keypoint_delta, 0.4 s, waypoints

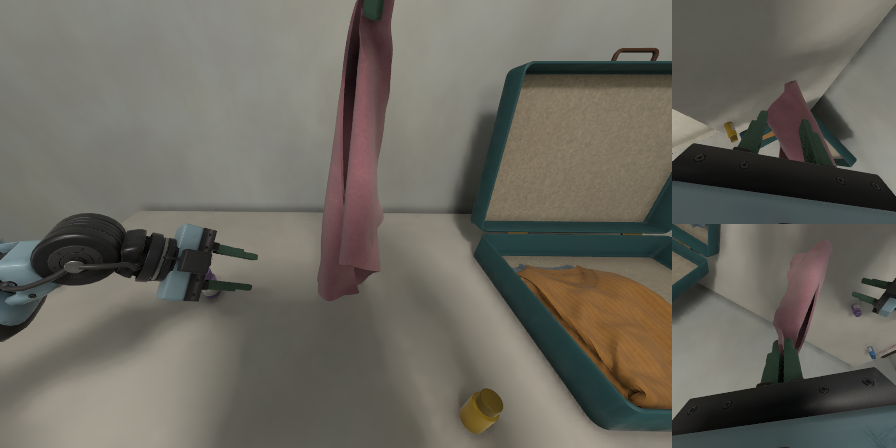R 45 -61 333, 0 91 42, -74 28 -61, 3. L -166 307 293, 69 61 39, 9 -61 79, 44. Base. Head 0 34. Camera 522, 0 57 83, 100 0 0

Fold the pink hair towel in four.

R500500499499502496501496508 L501505497494495508510488503 B500500500
